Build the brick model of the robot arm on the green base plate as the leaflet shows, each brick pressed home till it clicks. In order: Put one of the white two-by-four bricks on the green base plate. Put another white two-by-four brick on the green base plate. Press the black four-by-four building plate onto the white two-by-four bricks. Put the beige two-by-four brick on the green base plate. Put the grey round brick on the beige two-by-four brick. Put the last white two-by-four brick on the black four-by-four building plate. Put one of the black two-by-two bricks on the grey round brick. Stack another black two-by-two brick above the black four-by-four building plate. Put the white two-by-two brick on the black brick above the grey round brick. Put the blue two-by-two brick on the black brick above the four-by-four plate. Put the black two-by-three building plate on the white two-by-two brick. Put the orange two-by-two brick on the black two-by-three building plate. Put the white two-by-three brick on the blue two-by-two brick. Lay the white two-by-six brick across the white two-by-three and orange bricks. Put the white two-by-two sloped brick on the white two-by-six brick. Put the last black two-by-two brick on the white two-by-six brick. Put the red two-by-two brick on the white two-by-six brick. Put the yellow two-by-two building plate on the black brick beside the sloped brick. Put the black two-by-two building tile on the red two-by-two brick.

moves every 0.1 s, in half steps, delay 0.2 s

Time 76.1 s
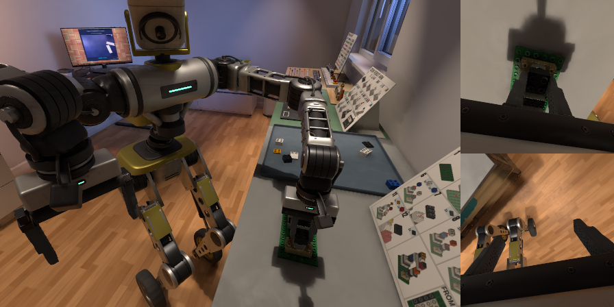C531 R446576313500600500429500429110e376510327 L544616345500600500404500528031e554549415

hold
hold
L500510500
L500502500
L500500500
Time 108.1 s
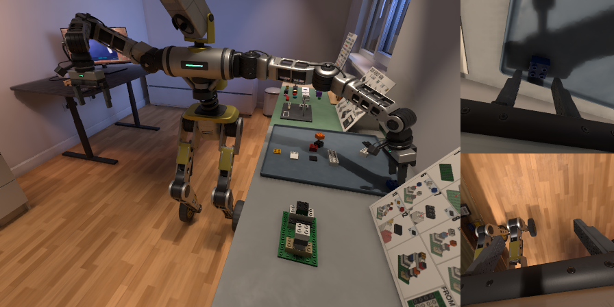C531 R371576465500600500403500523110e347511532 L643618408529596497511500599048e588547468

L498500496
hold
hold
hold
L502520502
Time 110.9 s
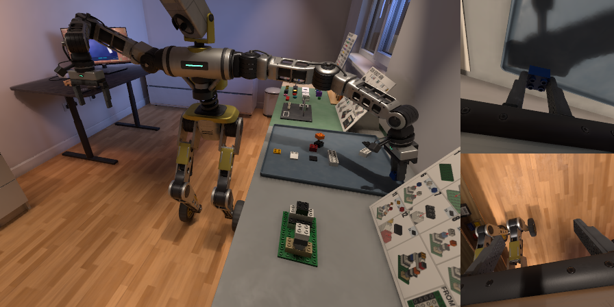C531 R371576465500600500403500523110e347511532 L643616409529596497511500599031e589547469

L420474467500504500500
L407482458500506500500
L405486458500506500500
L403488458
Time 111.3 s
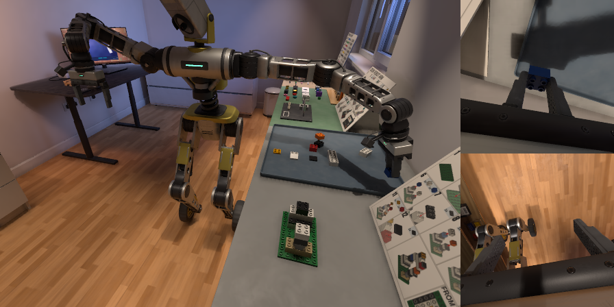C531 R371576465500600500403500523110e347511532 L629609402529596496513500599031e590545472

L403488460500504500500
L403488458500506502500
L405488458502506502500
Re500500500 L405490458502506500500e475490456
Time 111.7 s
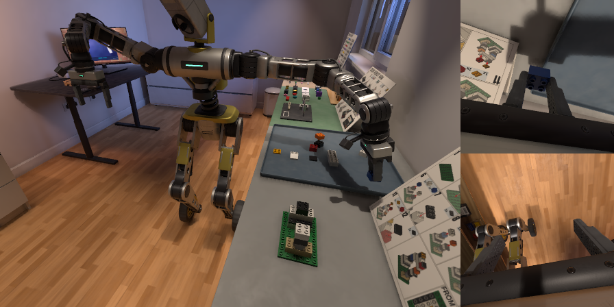C531 R371576465500600500403500523110e347511532 L609606393529595495517500599031e587544467

L403490458500506500500e471486457
L405488458
L405488458500504502500
L405488458500506500500
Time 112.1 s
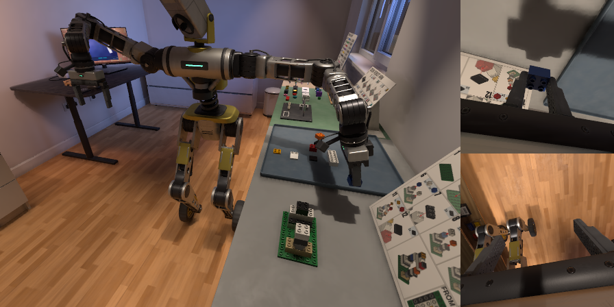C531 R371576465500600500403500523110e347511532 L588603384529596494521500598031e581542457

L405488458500506500500
L403488458500506500500
L405492460500506500500
L420506467
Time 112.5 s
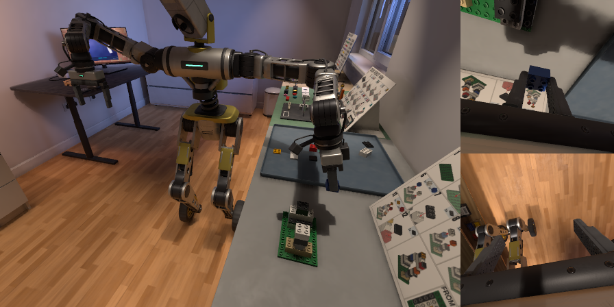C531 R371576465500600500403500523110e347511532 L567601375528596493525500597031e571542446

L437522473500504500500
L464530484
L487528493
L500518500498500502500
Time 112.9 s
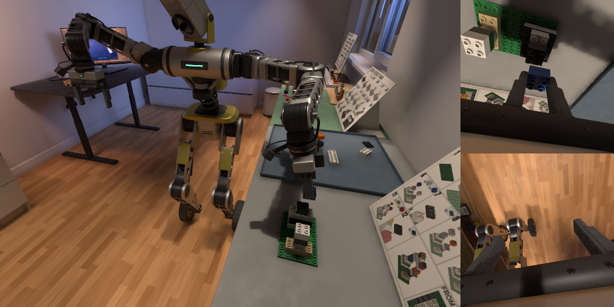C531 R371576465500600500403500523110e347511532 L551603368528596492528499596031e562543439

hold
hold
hold
L500506500
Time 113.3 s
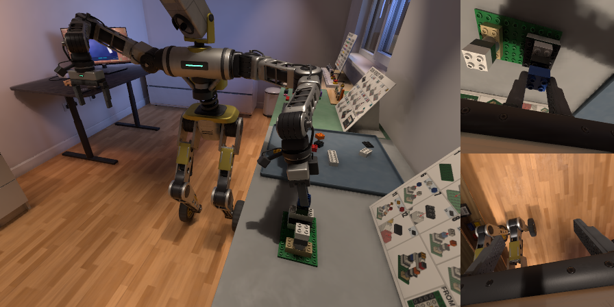C531 R371576465500600500403500523110e347511532 L551606368527596492528500596031e562544439

L500510500
L500512500
L500510498
L500510498
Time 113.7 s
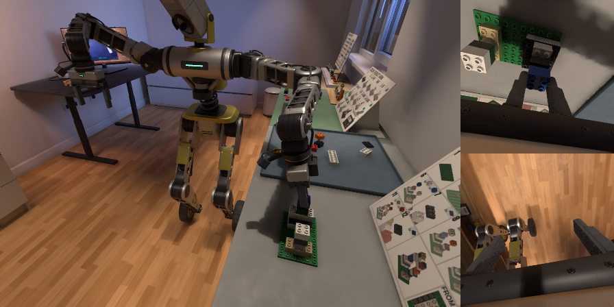C531 R371576465500600500403500523110e347511532 L551608368527596492528500596031e562545439

L500514500e498498496
L500520500
L500522500
L500518500
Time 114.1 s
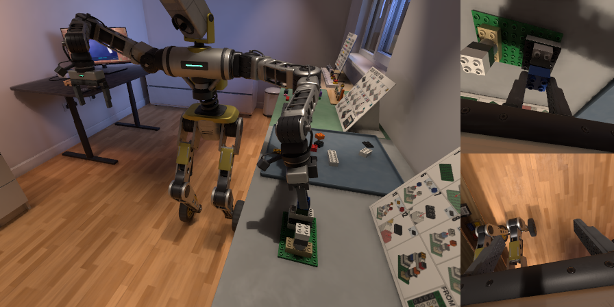C531 R371576465500600500403500523110e347511532 L551609368528596491528501596031e561545438

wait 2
L500510500
L500502500
L500500500
L500500500502500500515
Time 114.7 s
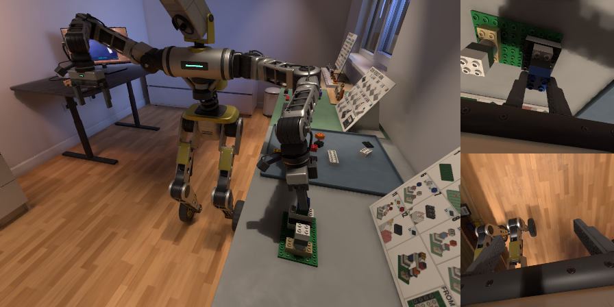C531 R371576465500600500403500523110e347511532 L551609367528596491528500596031e561545438

L500500500502500500512
hold
hold
hold
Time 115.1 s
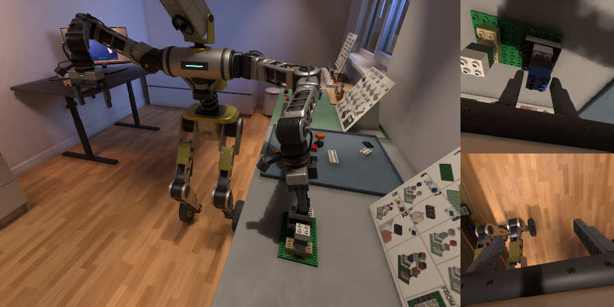C531 R371576465500600500403500523110e347511532 L551609367528596492528500596043e561545438

hold
L502474502
L505452506500496500500
L523452526500486502500
L543470548500478504505
L564488565501470506500
